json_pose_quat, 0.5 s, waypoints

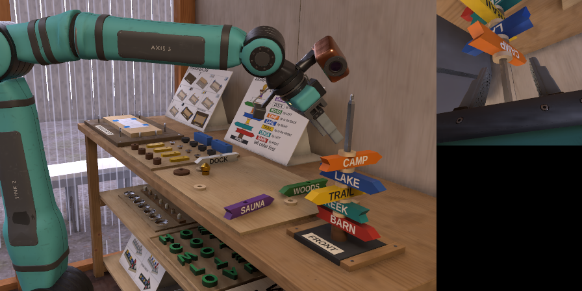R 520 -406 1073, 58 -33 -74, 49 87 0, 58. Camera -241 -982 1288, 61 75 -26, 78 -62 1
{"arm": {"position": [0.520, -0.406, 1.073], "rotation": [0.346, 0.238, 0.903, -0.091], "gripper": 0.058}}

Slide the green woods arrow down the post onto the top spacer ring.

{"arm": {"position": [0.535, -0.270, 1.035], "rotation": [0.308, 0.161, 0.936, -0.053], "gripper": 0.049}}
